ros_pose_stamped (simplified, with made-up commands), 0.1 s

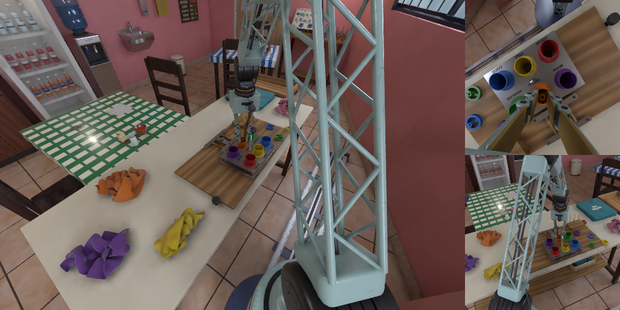R 714 -144 117, 0 0 -100, 11 99 0, 26. Base. Head -22 44. Camera 56 179 700, 66 -27 -70, -38 -93 0
pose: {position: {x: 0.7145, y: -0.1439, z: 0.1171}, orientation: {x: 0.056, y: 0.998, z: 0.001, w: 0.001}}
gripper: {position: 0.0257}
base: {forward: 0.0000, left: 0.0000, turn_left: 0.000}
head: {pan: -0.385, tilt: 0.777}

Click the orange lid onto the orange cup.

pose: {position: {x: 0.7145, y: -0.1439, z: 0.1205}, orientation: {x: 0.056, y: 0.998, z: 0.001, w: 0.000}}
gripper: {position: 0.0259}
head: {pan: -0.384, tilt: 0.777}
